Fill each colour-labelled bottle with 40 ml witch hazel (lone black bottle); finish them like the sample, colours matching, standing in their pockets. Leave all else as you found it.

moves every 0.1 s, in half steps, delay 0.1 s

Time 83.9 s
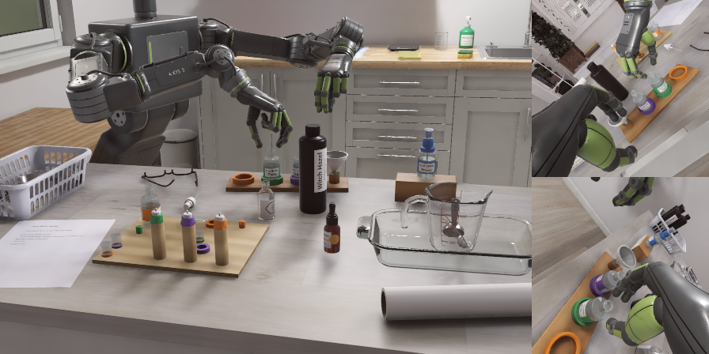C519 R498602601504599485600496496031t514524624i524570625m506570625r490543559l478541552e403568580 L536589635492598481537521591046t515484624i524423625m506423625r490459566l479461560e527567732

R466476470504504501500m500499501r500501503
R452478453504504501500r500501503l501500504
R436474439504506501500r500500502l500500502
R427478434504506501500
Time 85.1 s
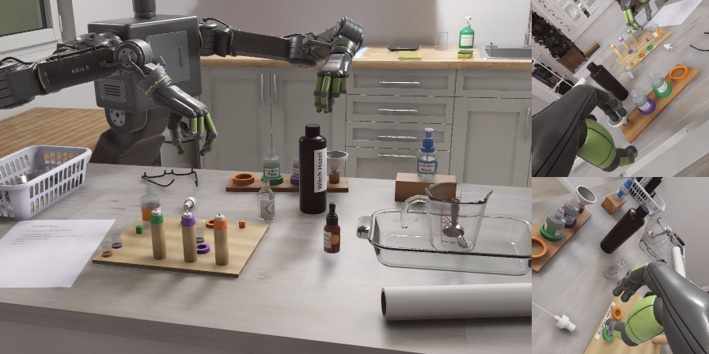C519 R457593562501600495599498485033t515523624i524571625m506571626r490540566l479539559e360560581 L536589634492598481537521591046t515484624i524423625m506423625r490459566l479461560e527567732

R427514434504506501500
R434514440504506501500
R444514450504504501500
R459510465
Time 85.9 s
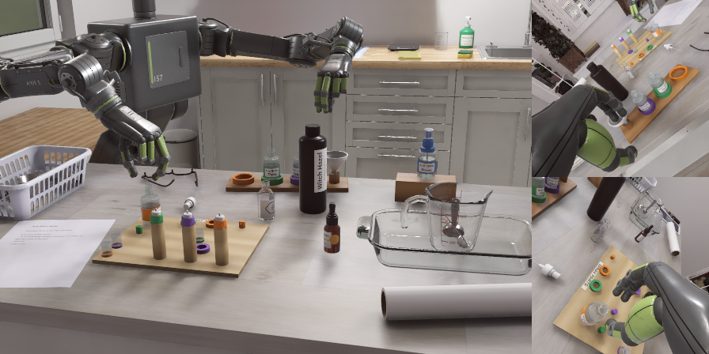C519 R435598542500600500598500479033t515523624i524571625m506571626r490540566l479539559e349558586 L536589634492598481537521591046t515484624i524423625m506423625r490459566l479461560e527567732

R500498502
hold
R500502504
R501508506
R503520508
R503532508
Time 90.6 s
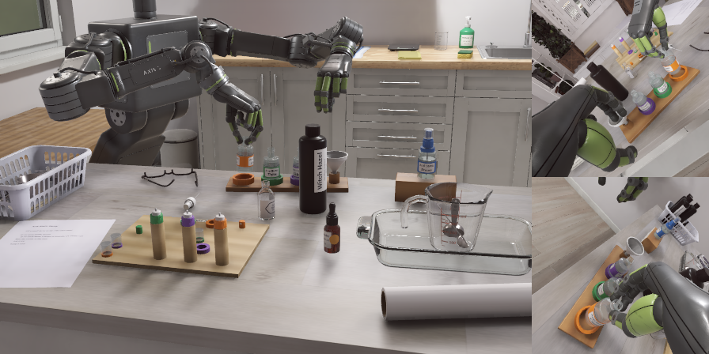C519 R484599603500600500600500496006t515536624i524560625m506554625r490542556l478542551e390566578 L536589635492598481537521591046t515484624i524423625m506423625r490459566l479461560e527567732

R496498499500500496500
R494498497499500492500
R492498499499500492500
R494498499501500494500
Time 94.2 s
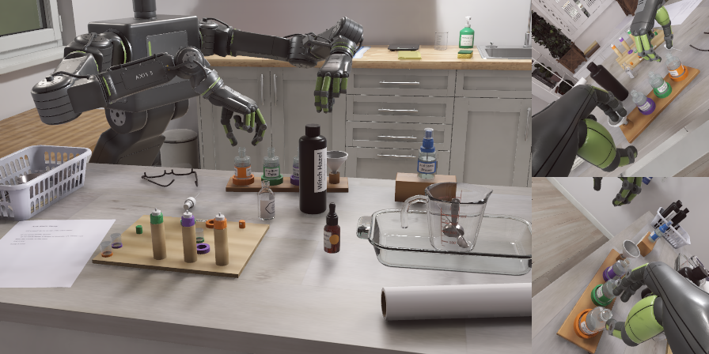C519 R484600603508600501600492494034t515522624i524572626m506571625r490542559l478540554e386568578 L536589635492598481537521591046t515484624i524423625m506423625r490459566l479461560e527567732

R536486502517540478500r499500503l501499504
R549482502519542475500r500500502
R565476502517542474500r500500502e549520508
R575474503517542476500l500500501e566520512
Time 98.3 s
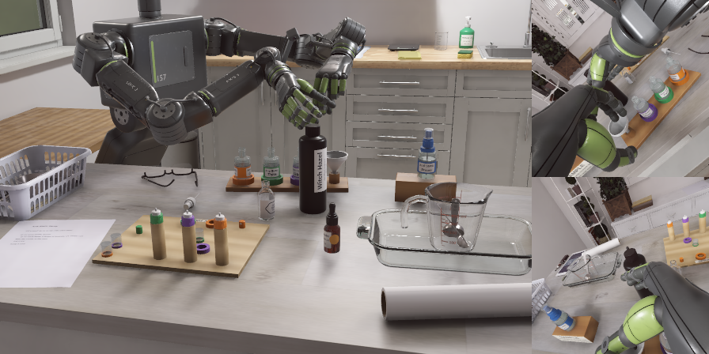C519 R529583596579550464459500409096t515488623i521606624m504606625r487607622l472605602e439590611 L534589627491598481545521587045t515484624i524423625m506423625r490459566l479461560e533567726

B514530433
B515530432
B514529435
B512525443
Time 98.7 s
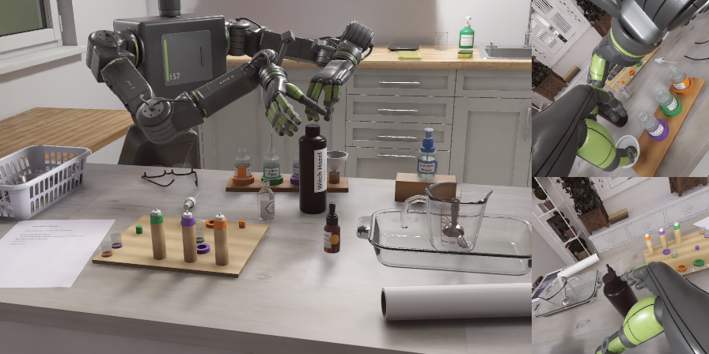C519 R518583581570550449441500419096t515488623i521606624m504606625r487607622l472605602e432590614 L530589610487598483561521576046t515484624i524423625m506423625r490459566l479461560e547567708

B509520455
Lm500498500 B506514471
B503506486
hold
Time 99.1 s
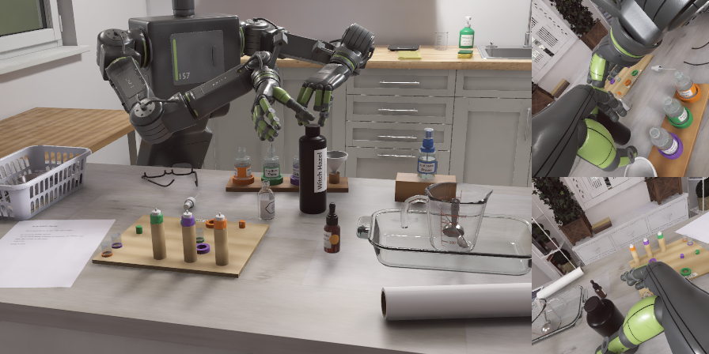C519 R510583573563551441432500427096t515488623i521606624m504606625r487607622l472605602e428590616 L525590600485598485570521569046t515484624i524423625m506423625r490459566l479461560e555567694

hold
hold
hold
hold
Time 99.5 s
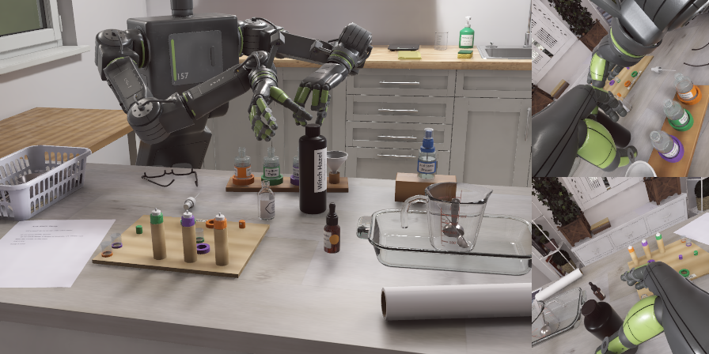C519 R509583572563550441432500427096t515488623i521606624m504606625r487607622l472605602e427590616 L524589600485598485570521568046t515484624i524423625m506423625r490459566l479461560e555567693

R497508504t500504501i500495501m500495500r500495500l500497502
R491518509
R488532514i500493501m500495500l500497502
R488540514t499506500i500495500m500495500r500496500l500496502
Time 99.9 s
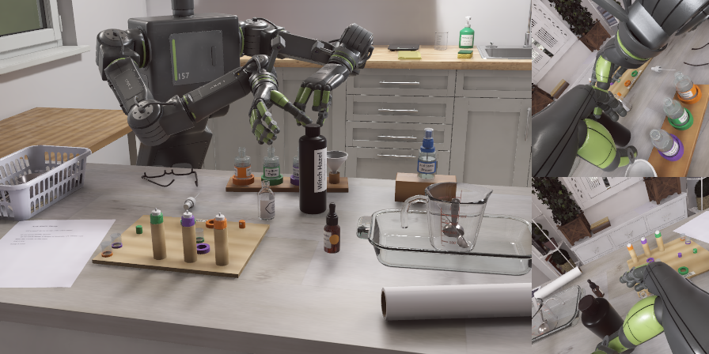C519 R509586574563550441432500427094t516492624i521601625m504602625r487602622l472602604e427591616 L524590600485598485570521568046t515484624i524423625m507422625r490459566l479461560e555567693

R495546507m500495500r500496500
R504542500t500503501i500499500m500499500r500496500l500497502
R511528491t500509501i500495501m500497500 Lm500501500
R513516488t500501500i501500500m500499500e506496501
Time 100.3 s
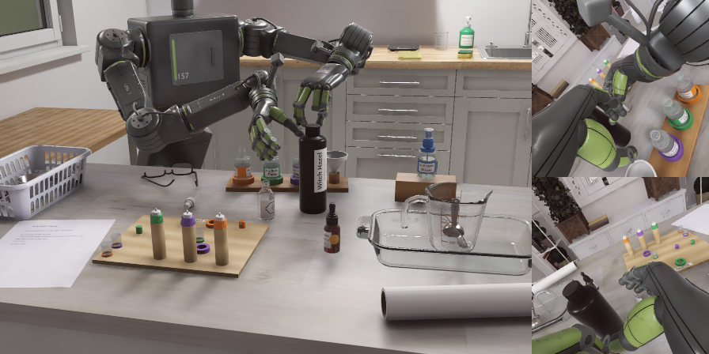C519 R509596574563550441432500427085t515497625i521596625m504598625r487598622l472598606e425597619 L524589600485598486570521568046t515484624i524423625m506421625r490459566l479461560e555567693

R507504493t500499499i500501500
R500500498
hold
hold
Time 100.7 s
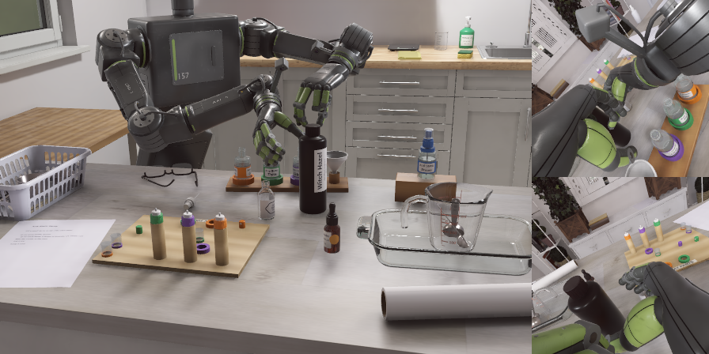C519 R511597573563550441432500427084t515498624i521597626m504597625r487597622l472596607e426596619 L524589600485598486570521569046t515484624i524423625m506422625r490459566l479461560e555567693

hold
hold
R496498500
R496498499
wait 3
R502502498500500498500
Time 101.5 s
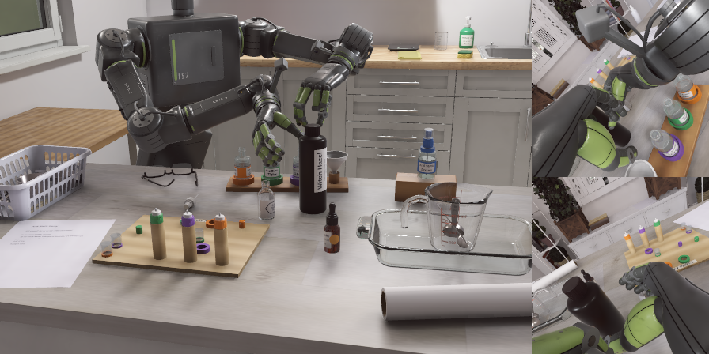C519 R510597572563550441432500427084t515497624i521597626m504597625r487597622l472596607e425596619 L524589600485598486570521569046t515484624i524423625m506422625r490459566l479461560e555567693

R507510491
R516520484
R525526477
R529526474
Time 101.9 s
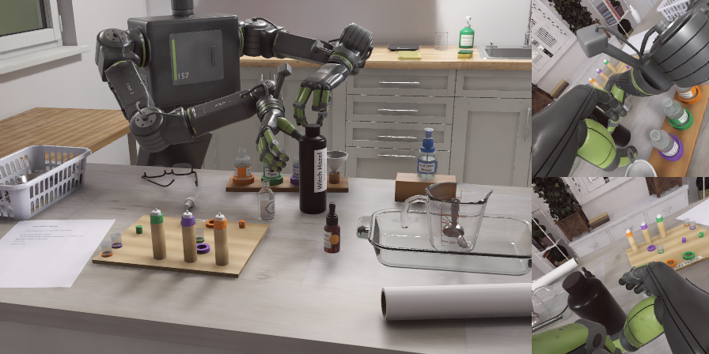C519 R513600570564550441432500427084t515497624i521597626m504597625r487597622l472596607e427596619 L524589600485598486570521569046t515484624i524423625m506422625r490459566l479461560e555567693

R529522472
R522516479
R513508488
R503502496
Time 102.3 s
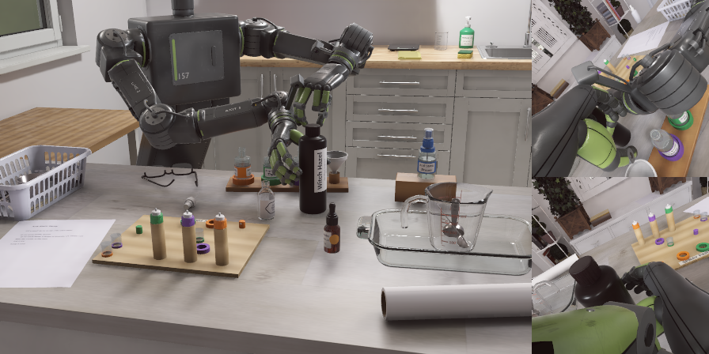C519 R519605564563550441432500427084t515497624i521597626m504597625r487597622l472596607e432595622 L524589600485598486570521569046t515484624i524423625m506422625r490459566l479461560e555567693

hold
Li501499500
hold
Li501498500
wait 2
Rt500506500i500496500m500495500r500496500l500495502
R498498500500500500500
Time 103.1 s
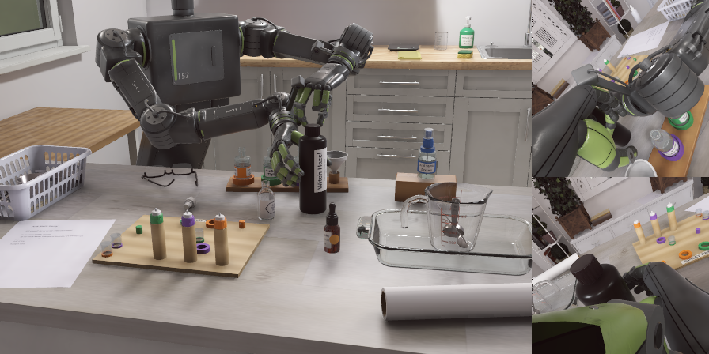C519 R520606564564550441432500426084t515497624i521597626m504597625r487597622l472596607e433595622 L524589600485598486570521569046t515484624i524423625m506422625r490459566l479461560e555567693

Ri500496500m500495500r500496500l500495502
R498498500500500500500t500505500i500496500m500495500r500496500l500495501 Li500498501
Rt500505500i500496500m500495500r500495500l500496500
R496496500500498500500t500505500i500496500m500495500l500496500
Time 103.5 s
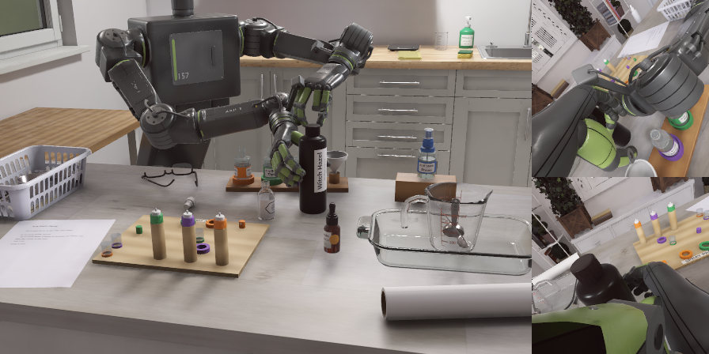C519 R520606563564550442433500426072t515504624i521592626m504591625r488593622l472589609e433595622 L524589600485598486570521569046t515484624i524423625m506422625r490459566l479461560e555567693

Rt500505500i500496500m500495500r500495500l500496500
Rt500505500i500496500m500495500r500495500l500495500
R498498502500500500500t500505500i500496500m500495500r500495500 Li500501499
Rt500504500i500496500m500495500r500495500l500496500
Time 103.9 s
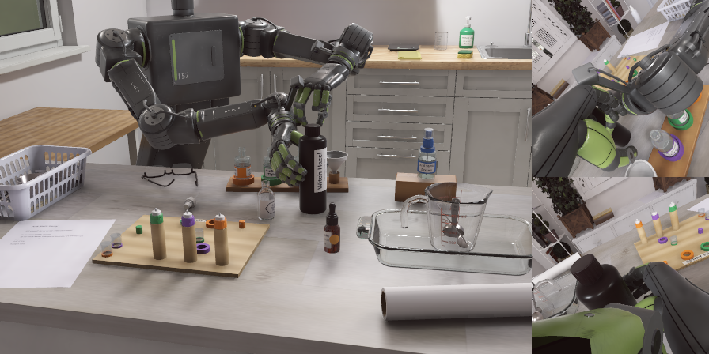C519 R520606563565550442434500425062t515509624i521587626m504585625r488587622l472584609e432595622 L524589600485598486570521569047t515484624i524422626m506422625r490459566l479461560e555567693

R498498500500498500500t500504500i500496500m499500500r500495500l500496500
Rt500499500i500496500r500495500l500495500
R496498500i500495500r500495500l500496500
R496496500t500501500i501500500m500499500l500502500
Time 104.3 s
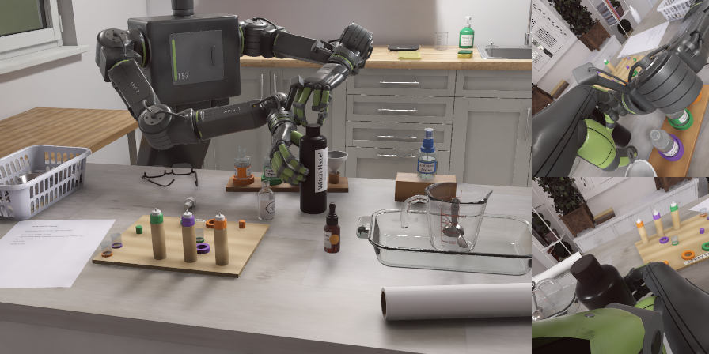C519 R520606563565550443434500425055t515512624i521582626m504583626r488581622l472577609e432595622 L524589600485598486570521568046t515484624i524423625m506422625r490459566l479461560e555567693

R496488502t501520497i500492499m501494499r500498500
R498476502500498500500t503539490i500483497m501489498r500496499e501486490
R498470500t505549483i499475495m501486497r500492498
R496470500t505546484
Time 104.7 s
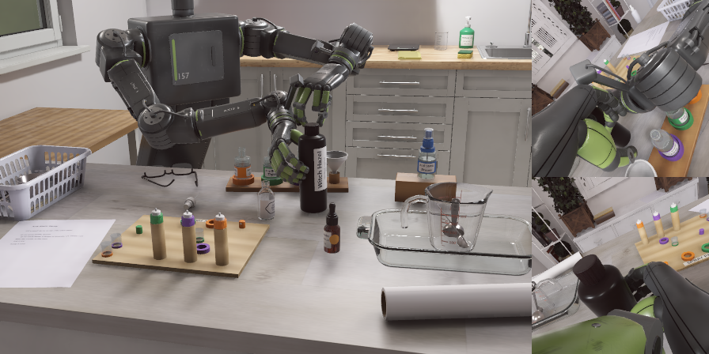C519 R520604563566550443435500424051t515515624i521580625m504582625r487580622l472579609e431594621 L524590600485598486570521569046t515484624i524423625m506422625r490459566l479461560e555567693

R496480502t505547482i499471493m500482496l500497500
R496486502
Rr501492499
R498494500m501484496 Li500499501
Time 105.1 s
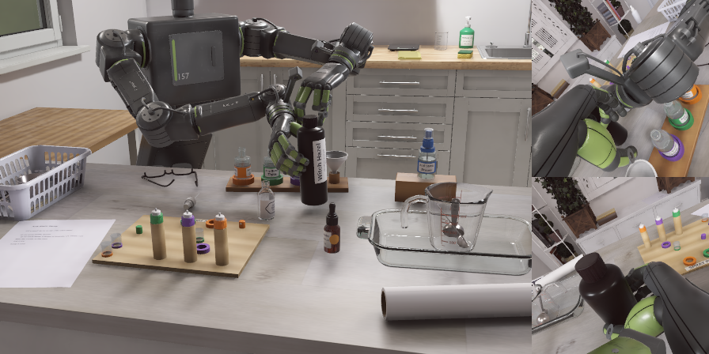C519 R520601564566549444435500424048t516516624i521580625m503581625r487578621l472577609e431593620 L524589600485598485570521569046t515484624i524423625m506422625r490459566l479461560e555567693

hold
hold
Li501499500
Rt503547482r501492499
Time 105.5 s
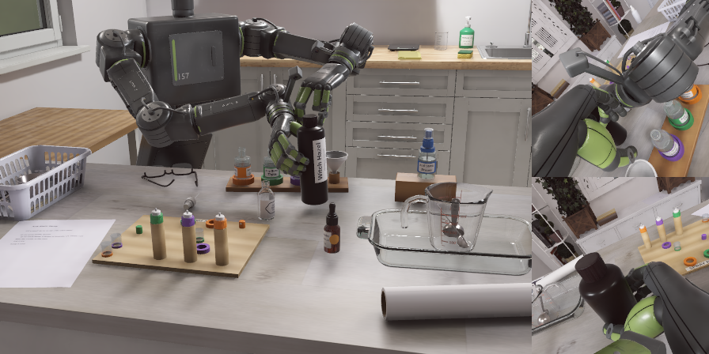C519 R520600563566549444435500424048t516516624i521580625m503580625r487578622l472576609e431593620 L524589600485598485570521569046t515484624i523423626m506422625r490459566l479461560e555567693

R496494502 L494496503
R493486509502496500500 L491490505500504498500
R490476515502490500500 L485480510500508496500
R481458528502478502500 L472462518501514494500
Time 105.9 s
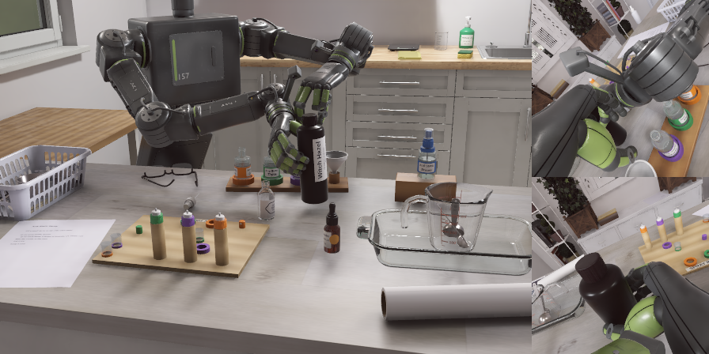C519 R520599564568549445437500423048t516516624i521580625m503580625r487578622l472576609e430593619 L524589601485598486570521568046t515484624i524423626m506422625r490459566l479461560e555567693

R473444544500466502500 L461444525503520494500
R465438557500460500500e430494468 L451428530505526491500
R462440565500454500500t502547482e426490469 L448422535505530489500
R460446571500452500500e424492475 L446420537505532489500
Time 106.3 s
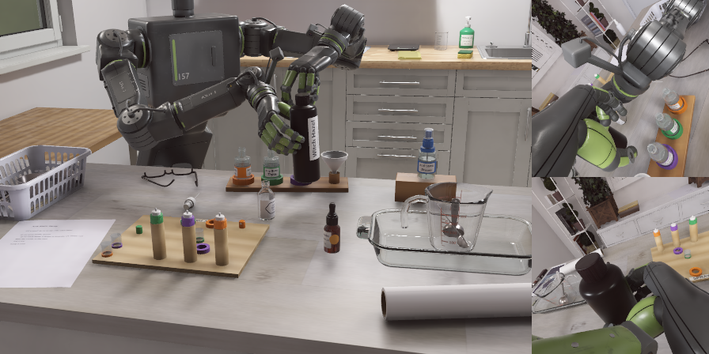C519 R516589574578550462456500410048t516516624i521580625m503580625r487578622l472576609e418593614 L517578605488599490580516557047t515484624i524422626m506422625r490459566l479461560e554561690

R461456575500450500500e425494479 L446420537507532489500i499501500
R461464577500448500500e423492483 L448418535507530489500
R460470582500448500500e424490487 L448422535507530491500
R460478583502448500500e426488491 L452430534505528491500
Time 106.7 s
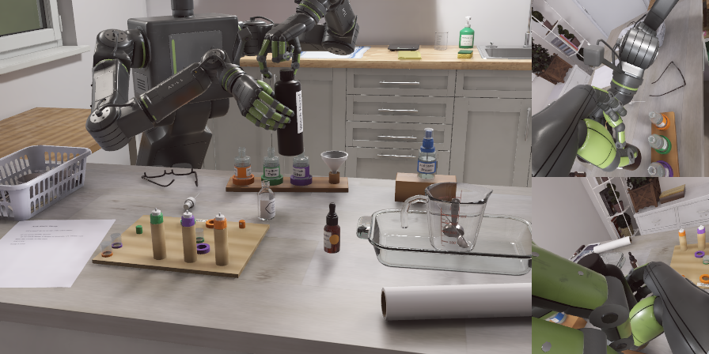C519 R509580588586550489487500401048t515516624i521579625m504580625r487578622l472576609e402592609 L507563612493600495592508539046t515484624i524423626m506422625r490459566l479461560e548549684

R462486585502448500500e429488495 L459440529503524492500
R464490581500454500500e437486498 L472456522503516496500
R469494574500460500500 L484472514502510498500
R479496555502470500500 L493488507
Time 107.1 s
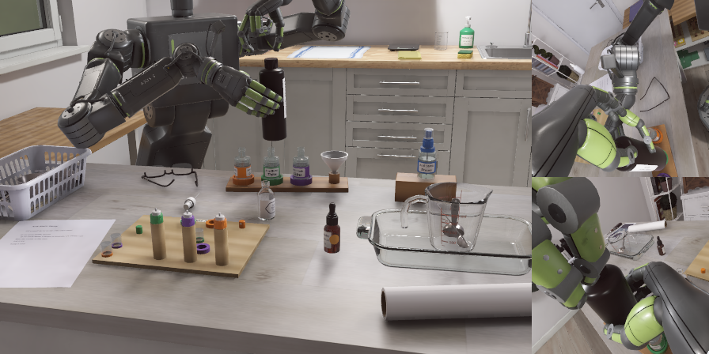C519 R501577608584550521524501403048t515516624i521579625m504580625r487578622l472576609e387589608 L498549618499600499598501521046t515484624i523423626m506422625r490459566l479461560e542540679

R486498534502480500500 L499496504
R494498517
hold
hold
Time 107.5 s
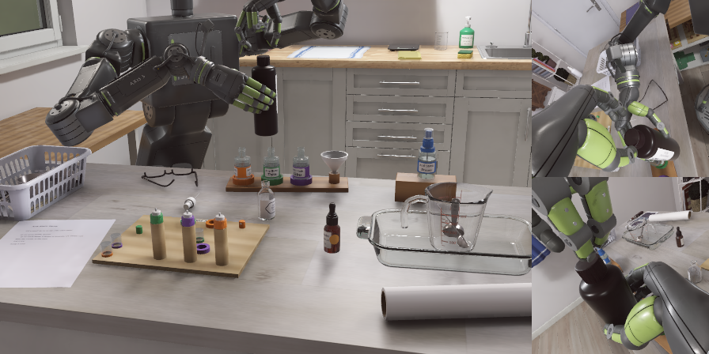C519 R496577618578550537543501410048t515516624i521579625m504580625r487578622l472576609e381588608 L496546619500600499598500518046t515484624i523423626m506422625r490459566l479461560e541539678

hold
hold
Rt502547482r502491498
R500496504 L499498504
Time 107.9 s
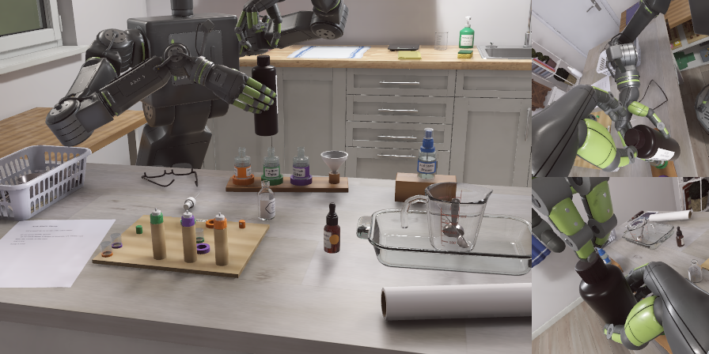C519 R496577618578550538543501410048t515516624i521579625m504580625r487578622l472576609e382588608 L496547619500600499598500518046t515484624i523423626m506422625r490459566l479461560e541539678

hold
hold
hold
R500498502 L500506502
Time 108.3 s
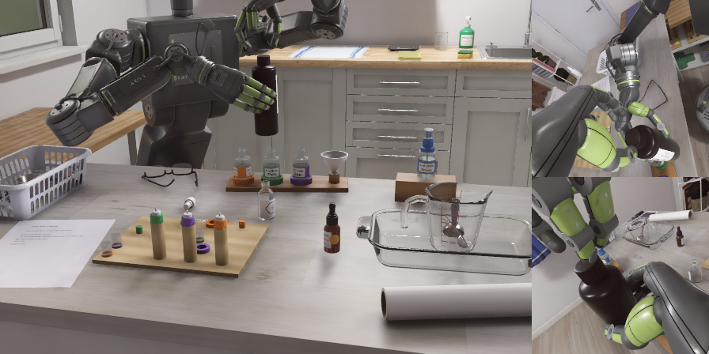C519 R496576618578550537543501410048t514516624i521579625m504581625r488579622l472576609e382588608 L496547620500600499598500518046t515484624i523423626m506422625r490459566l479461560e541539678

L502516502502500500500
L502528502
L502534502
R500496504 L502530502
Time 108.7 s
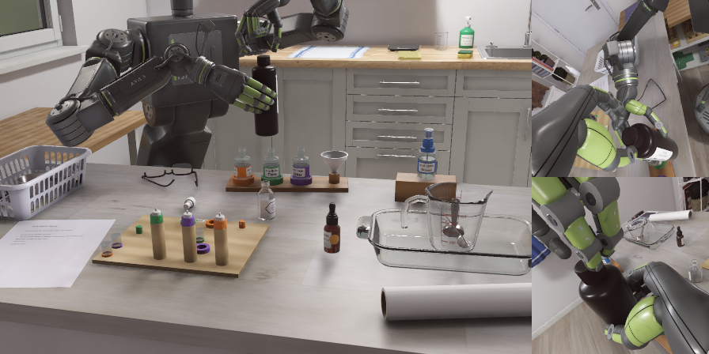C519 R496577618578550537543501410048t514516624i521579625m504581625r488579622l472576609e382588608 L496550619500600500598500518046t515484624i523423626m506422625r490459566l479461560e542541679

L502520502
L500510504
hold
hold
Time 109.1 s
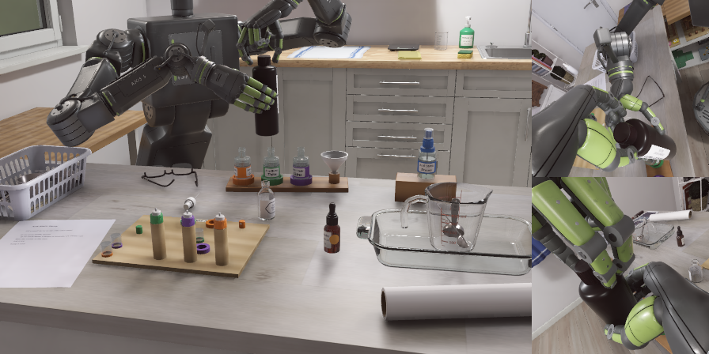C519 R497577619578550537543501410048t514516624i521579625m504581625r488579622l472576609e382588608 L497556619500600500598500518046t515484624i523423626m506422625r490459566l479461560e543545679

L498496502
Lt500495500i500506500m500505500
L500498504
L502498504500498500500i500506500m500505500
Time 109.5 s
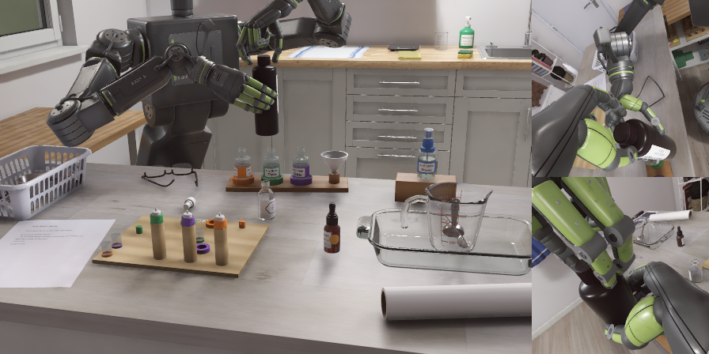C519 R496577619578550537543501410048t514516624i521579625m504581625r488579622l472576609e382588608 L497555619500600500598500518044t515483624i523424626m506423625r490459566l479461560e543545679

Lt500496500i500506500m500505500
L500498504t500496500i500506500m500505500
L499498504500498500500i500507500m500505500
Lt500496500i500507500m500505500
